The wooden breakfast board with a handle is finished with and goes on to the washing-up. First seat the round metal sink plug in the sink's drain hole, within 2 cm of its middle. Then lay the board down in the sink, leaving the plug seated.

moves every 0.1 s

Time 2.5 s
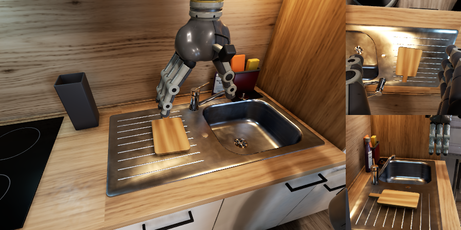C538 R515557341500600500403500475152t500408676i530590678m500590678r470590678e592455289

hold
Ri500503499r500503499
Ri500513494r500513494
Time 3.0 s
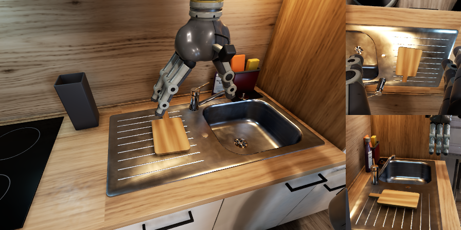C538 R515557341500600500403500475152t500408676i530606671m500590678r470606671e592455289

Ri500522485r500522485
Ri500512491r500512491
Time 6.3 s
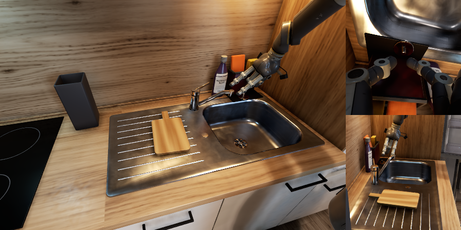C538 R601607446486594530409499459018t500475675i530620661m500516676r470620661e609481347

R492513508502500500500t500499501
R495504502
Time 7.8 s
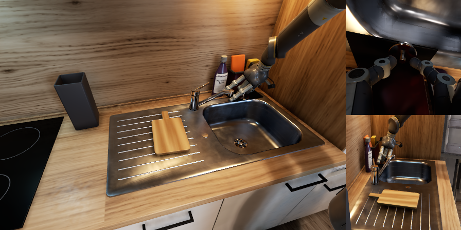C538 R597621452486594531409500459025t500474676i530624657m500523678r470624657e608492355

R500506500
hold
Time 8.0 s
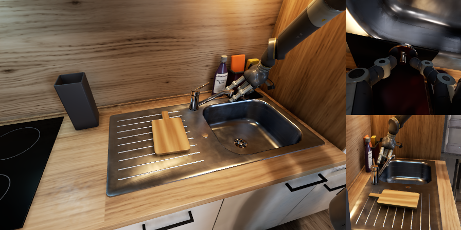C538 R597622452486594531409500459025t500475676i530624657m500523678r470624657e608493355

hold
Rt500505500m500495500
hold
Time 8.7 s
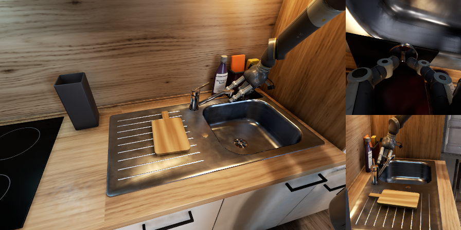C538 R597622452486594532409501459013t500480676i530624657m500516678r470624657e608492355

Rt500499500m500498500
Rt500507497i500498502m500488495r500498502
Rt500514494i500495505m500477489r500495505
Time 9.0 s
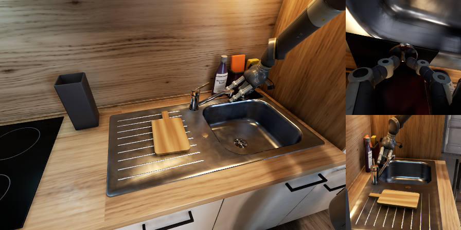C538 R597622452486594531409501459011t500481676i530624657m500515678r470624657e608492355

Rt500521491i500493506m500470484r500493506
R501497498i500492507r500492507
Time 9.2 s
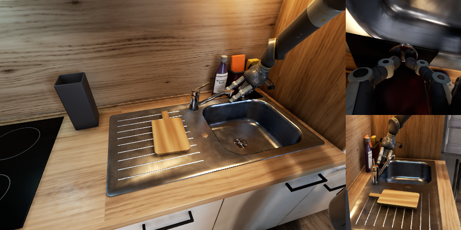C538 R597622452486594531409501459008t500482675i530620661m500513678r470620661e608492355

R502491495t500520491i500492506m500470484r500492506
R504486487t500517493i500492506m500473487r500492506
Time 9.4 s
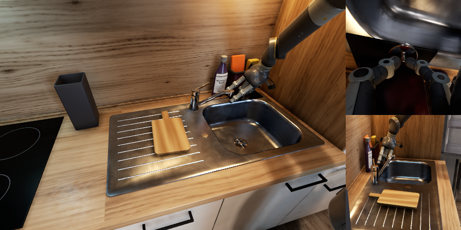C538 R597620451486594531409500459007t500483675i530615665m500513678r470615665e608491354

R507485474t500512496i500493505m500481492r500493505
R508492463500502500500t500508497i500497502m500486494r500497502e504474479
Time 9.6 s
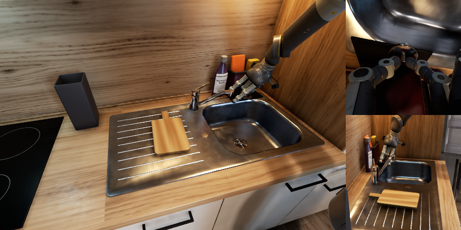C538 R599617445486594531409500459008t500483675i530608670m500514678r470608670e610486350

R508503456500504500500e504478481
R503518456499504500500m500486494e505487489
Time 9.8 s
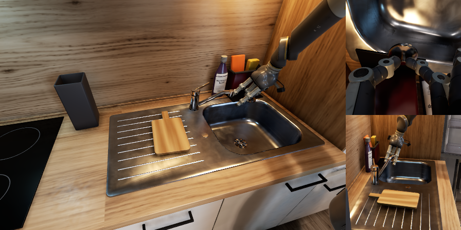C538 R600617436487594532408500462008t500482675i530606672m500514678r470606672e611480346

R498530462499504500500e504499499
R491537467499504500500e502507507
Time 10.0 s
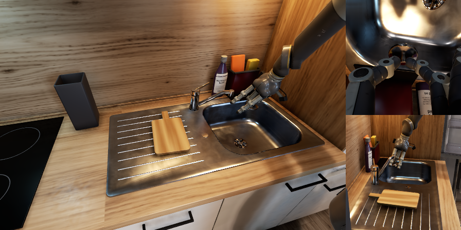C538 R600624427488594532407500464008t500482675i530605672m500514678r470605672e612480346

R487539470499504500500t500510496m500484493e501512512
R485538470500504500500i500503498r500503498e501515514
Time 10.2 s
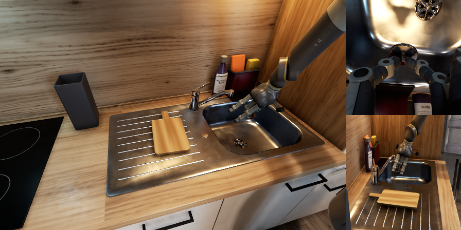C538 R597633420489594532405500468008t500482675i530605672m500514678r470605672e612482348

R484538469500504500500t500512495m500481491e502517514
R484537469500504500500t500514494m500478490
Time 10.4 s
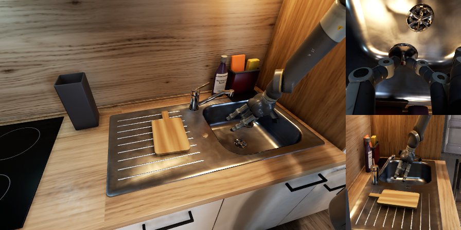C538 R594641413490594533404500471008t500482675i530605672m500514678r470605672e612486351

R485538471500504500500t500516493m500475488
R487536477500503500500t500518492m500473486
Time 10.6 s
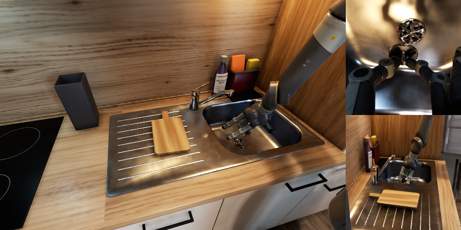C538 R590650407491594533403500474008t500483675i530605672m500514678r470605672e613492355

R491531484t500520491m500470484
R496523491
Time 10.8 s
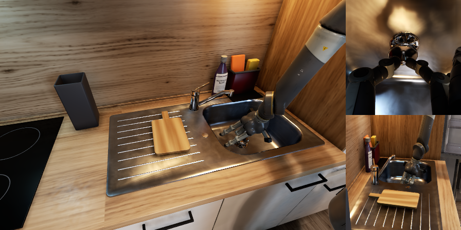C538 R588657403492594533403500475007t500483675i530605672m500514678r470605672e613497359

R499516496t500519491
R499509498t500517492m500473486e509510506
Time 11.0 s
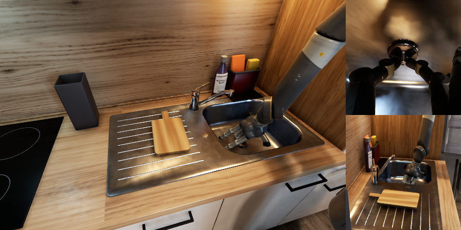C538 R588661402492594533403500475007t500483675i530605672m500514678r470605672e614501361

Rt500511495i500501499m500481491r500501499e507505503
R501501500t500508497m500486494
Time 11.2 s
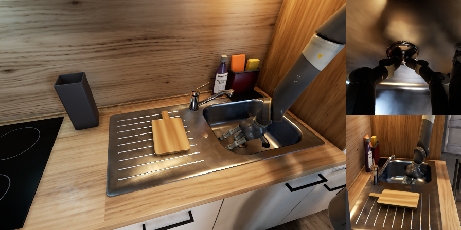C538 R588662402492594533403500475008t500483675i530605672m500514678r470605672e615502362

R500500500i500502498r500502498
hold
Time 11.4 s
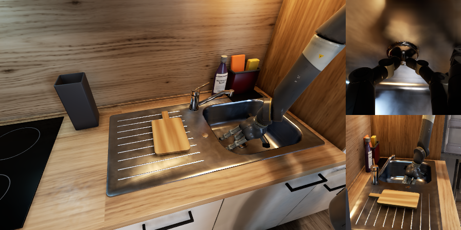C538 R588662402492594533403500475008t500482675i530602674m500514678r470602674e616502362

Rt500504498i500503498m500493497r500503498
R500499500t500501500i500502499m500499500r500502499
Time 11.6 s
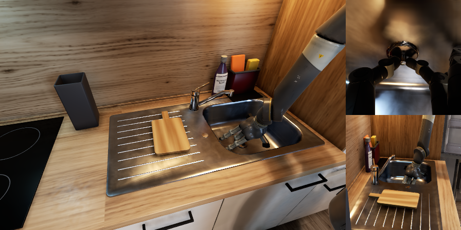C538 R588662402492594533403500475009t500482675i530601675m500514678r470601675e615502362

Rt500499500m500501500
Rt500497500m500502500
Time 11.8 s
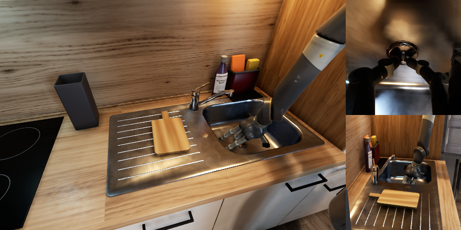C538 R588662402492594533403500475012t500481676i530602674m500516678r470602674e615502362

R500496500t500496500m500503500
R500490500t500492500i500507496m500509500r500507496
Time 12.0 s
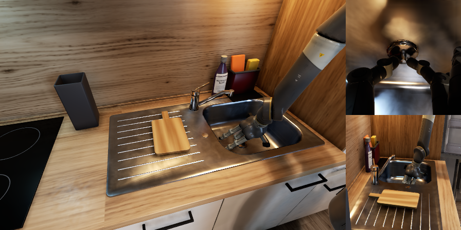C538 R588660402492594533403500475016t500479676i530603673m500517678r470603673e615501361

R500481500t500484500i500513491m500517500r500513491
R499471501t500477500i500510493m500523500r500510493
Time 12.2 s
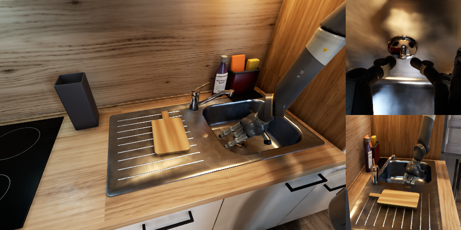C538 R588655402491594533403500475034t500470676i530610669m500528678r470610669e614497359

R497462503499500500500t500473500i500514489m500526500r500514489
R494454504498501499500t500471500i500510492m500527500r500510492
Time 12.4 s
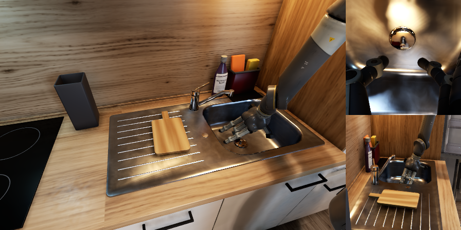C538 R587646403492594532403500475066t500455676i530614666m500544679r470614666e611490354

R491453505497501499500t500472500i500508494m500528500
R488459505497501499500t500470499m500528499
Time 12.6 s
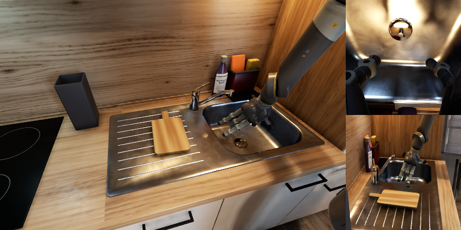C538 R585636404492595531403500475100t500438676i530618663m500561679r470617663e603482346

R488464504496501499500t500470499i500505496m500527499r500505496
R482464501496501499500t500476500i500506495m500521500r500505496e464484466
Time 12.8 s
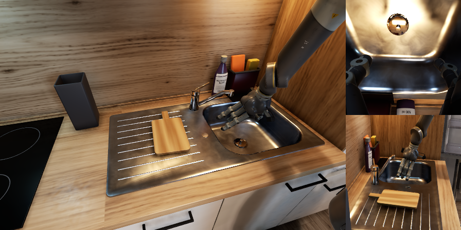C538 R582628404492596528403499476135t500420676i530621661m500578679r470619662e594477338

R473462497496501499500t500483500m500515500r500505496e470485465
R465467492495502498500t500492500m500509499r500505496e468490467
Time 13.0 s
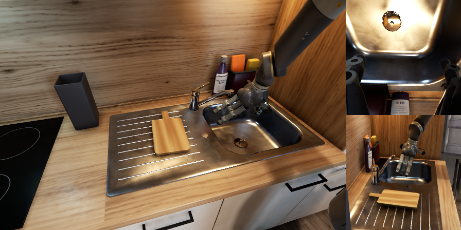C538 R575620403493597525403499477152t500410676i530624658m500588678r470622659e588473330

R457476489494502498500e466497471
R452484487494501498500t500498500
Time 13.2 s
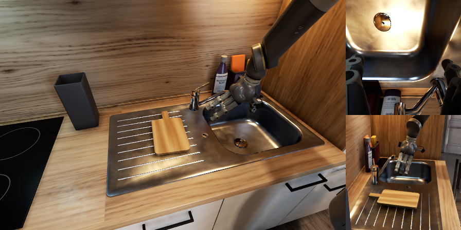C538 R565615400494598521402499478152t500409676i530625657m500590678r470623658e581472324

R450488486495501498500m500501500r500502498
R450491486495501498500
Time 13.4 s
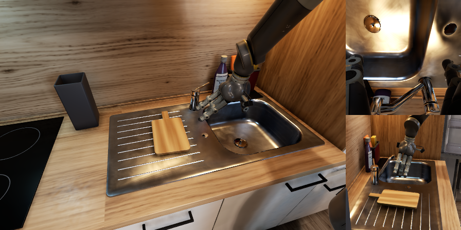C538 R554612397496598517402499479152t500407676i530625657m500591678r470623659e575473319

R450492487495501499500
R450493487495501499500e475511487
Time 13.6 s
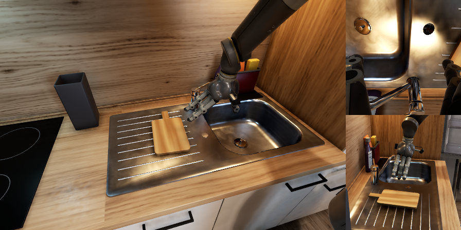C538 R543611394497599513402499480152t500407676i530625657m500591678r470623659e570475316

R450494487495501499500
R449494487495501500500
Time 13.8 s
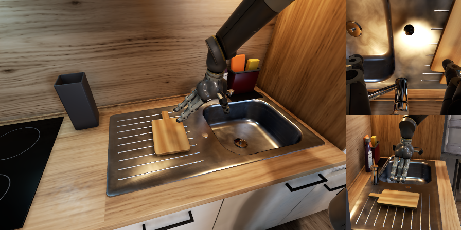C538 R531609391498600510402499481152t500407676i530625657m500591678r470623659e564478314

R450495488495501500500
R450496488495501499500
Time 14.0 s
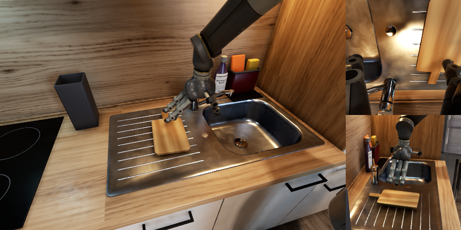C538 R520608388498600506402499482152t500407676i530625657m500591678r470623659e560481313

R449497488495501499500e479520497
R449500488496501500500e479522497
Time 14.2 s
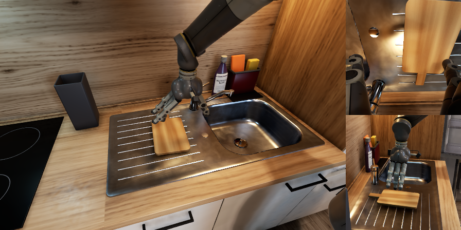C538 R508608385499600502401500483152t500407676i530625657m500591678r470623659e555486312

R452502488497501501500e481522499
R462505490498500501500
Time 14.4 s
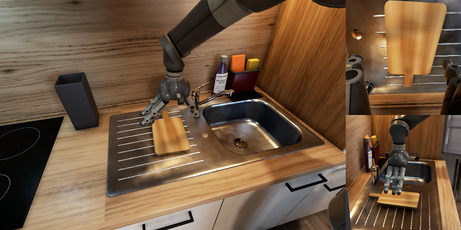C538 R498608383499600500401499484152t500407676i530625657m500591678r470623659e550491312

R475509494
R487508497
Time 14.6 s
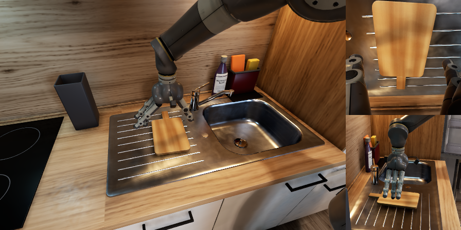C538 R494611381499600500401499483152t500407676i530625657m500591678r470623659e548495312

R496503499
R500500500
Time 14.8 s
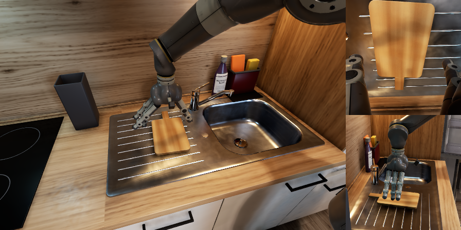C538 R493611381499600500401499483152t500407676i530625657m500591678r470623659e547495312

hold
hold
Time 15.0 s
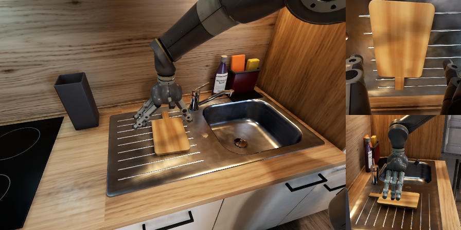C538 R493611381499600500401499483152t500407676i530625657m500591678r470623659e547495312

hold
hold
R501500500
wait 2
